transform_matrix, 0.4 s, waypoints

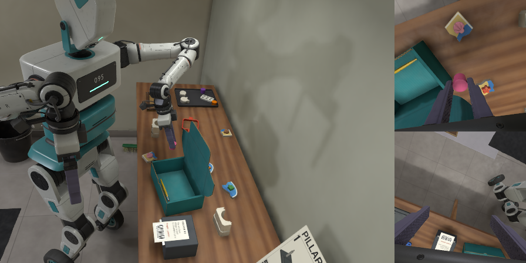R 383 -377 357, 0 0 -100, -77 64 0, 128. L 387 167 121, 25 13 -96, -43 90 1, 30. Base. Camera 850 -768 955, -29 76 -59, 89 44 13
right matrix: -0.640 -0.768 0.003 0.383 -0.768 0.640 -0.002 -0.377 0.000 -0.004 -1.000 0.357; gripper: 0.128
left matrix: -0.868 -0.430 0.246 0.387 -0.411 0.903 0.127 0.167 -0.277 0.009 -0.961 0.121; gripper: 0.030
base: 0.000 0.000 0.000

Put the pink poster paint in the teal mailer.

right matrix: -0.640 -0.768 0.003 0.383 -0.768 0.640 -0.001 -0.377 -0.001 -0.003 -1.000 0.357
left matrix: -0.735 -0.645 0.210 0.496 -0.621 0.764 0.177 0.067 -0.274 -0.001 -0.962 0.121; gripper: 0.027
